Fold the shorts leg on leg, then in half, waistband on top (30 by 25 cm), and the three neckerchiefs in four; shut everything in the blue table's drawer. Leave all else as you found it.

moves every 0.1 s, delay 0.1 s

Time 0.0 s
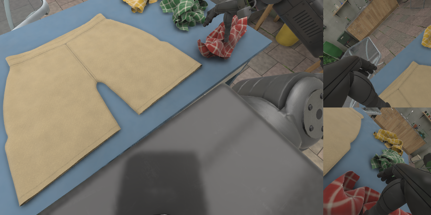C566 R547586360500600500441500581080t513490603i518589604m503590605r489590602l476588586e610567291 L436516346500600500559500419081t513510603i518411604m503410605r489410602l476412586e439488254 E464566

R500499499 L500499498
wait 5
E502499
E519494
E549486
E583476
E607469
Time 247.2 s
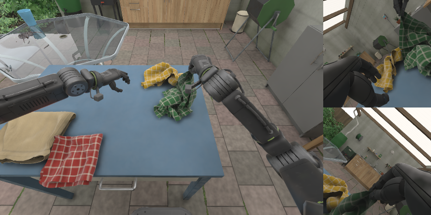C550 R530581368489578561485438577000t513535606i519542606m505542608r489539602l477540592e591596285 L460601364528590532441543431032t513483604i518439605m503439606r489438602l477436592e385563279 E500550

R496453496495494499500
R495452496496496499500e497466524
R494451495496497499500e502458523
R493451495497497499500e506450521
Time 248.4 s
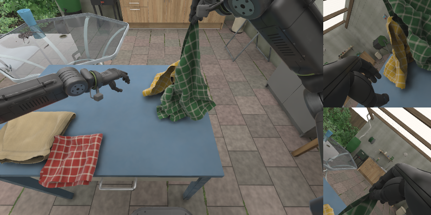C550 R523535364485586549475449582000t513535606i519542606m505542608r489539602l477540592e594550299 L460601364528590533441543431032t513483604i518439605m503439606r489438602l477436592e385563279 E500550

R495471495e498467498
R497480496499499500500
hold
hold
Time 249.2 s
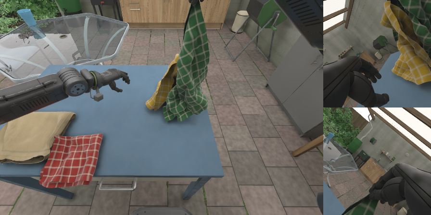C550 R522526363484587547474450583000t513535606i519542606m505542608r489539602l477540592e594541299 L460602364528590532441543431032t513483604i518439605m503439606r489438602l477436592e385563279 E500550

hold
hold
hold
hold
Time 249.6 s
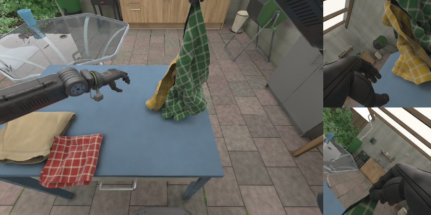C550 R522526363484587548474450583000t513535606i519542606m505542608r489539602l477540592e594541299 L460602364528590532441543431032t513483604i518439605m503439606r489438602l477436592e385563279 E500550

hold
hold
hold
hold
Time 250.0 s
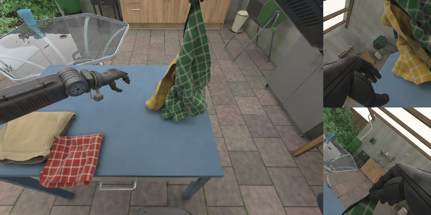C550 R522526363484587548474450583000t513535606i519542606m505542608r489539602l477540592e594541299 L460602364528590532441543431032t513483604i518439605m503439606r489438602l477436592e385563279 E500550

hold
hold
hold
hold
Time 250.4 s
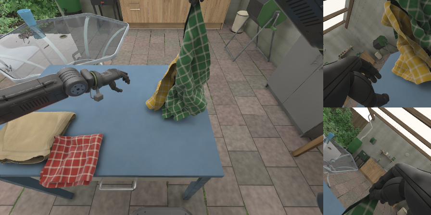C550 R522526363484587548474450583000t513535606i519542606m505542608r489539602l477540592e594541299 L460602364528590532441543431032t513483604i518439605m503439606r489438602l477436592e385563279 E500550

hold
hold
hold
L503503498498498498500t500501500i500499500m500499500r500499500l500499500
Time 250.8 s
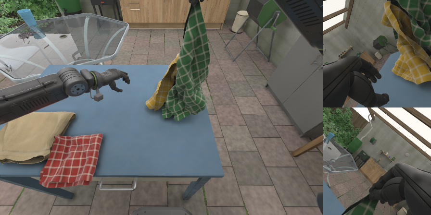C550 R522526363484587548474450583000t513535606i519542606m505542608r489539602l477540592e594541299 L460602364528590532441543431032t513483604i518439605m503439606r489438602l477436592e385563279 E500550

L505507496497497495500t500506500i500493500m500493500r500493500l500495500
L508511495495495491500t500511500i500488500m500488500r500488500l500488500
L509513494494494489500t500510500l500490500
L511516494493493487500
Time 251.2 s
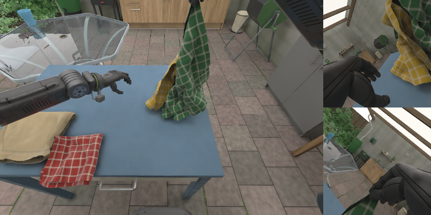C550 R522526363484587548474450583000t513535606i519542606m505542608r489539602l477540592e594541299 L462604364532590530447543427049t513491605i518430606m503430606r489429602l477426592e385566279 E500550

L513517494493492486500
L514519494492491485500
L516519494492491484500
L517519495491490484500
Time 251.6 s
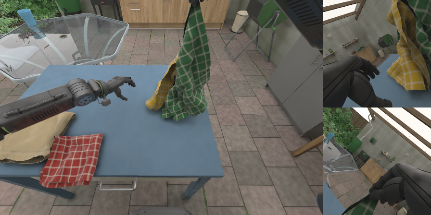C550 R522526363484587547474450583000t513535606i519542606m505542608r489539602l477540592e594541299 L467610362544586526461544419056t513495604i518427605m503427606r489426602l477424591e387574278 E500550

L518518496491490483500
L519517496490491483500
L519516497489492482500
L520514498489493483500
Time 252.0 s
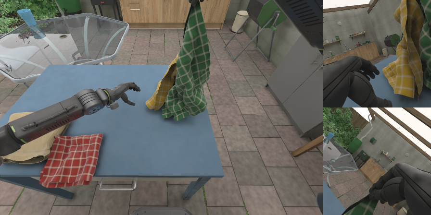C550 R522526363484587547474450583000t513535606i519542606m505542608r489539602l477540592e594541299 L473616361557579522478540411056t513495604i518427605m503427606r489426602l477424591e391585277 E500550

L520512499488494483500
L521511499488495484500
L522511499489495485500
L525512499492497489500
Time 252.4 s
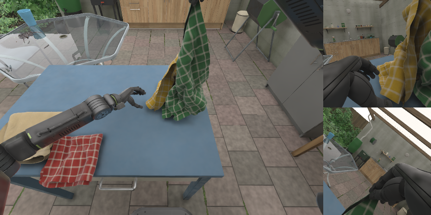C550 R522526363484587548474450583000t513535606i519542606m505542608r489539602l477540592e594541299 L480620360570569515491530405056t513495604i518427605m503427606r489426602l477424591e396592277 E500550

L528513499495498493500e522520505
L530514499e524519506
L529513499e524518505
L521509499e518514504
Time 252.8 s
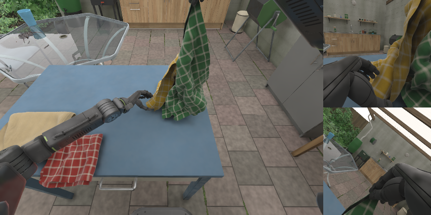C550 R522527363484587548474450583000t513535606i519542606m505542608r489539602l477540592e594541299 L489624360576564513496525403056t513495604i518427605m503427606r489426602l477424591e404599278 E500550

Le510508502
hold
hold
hold
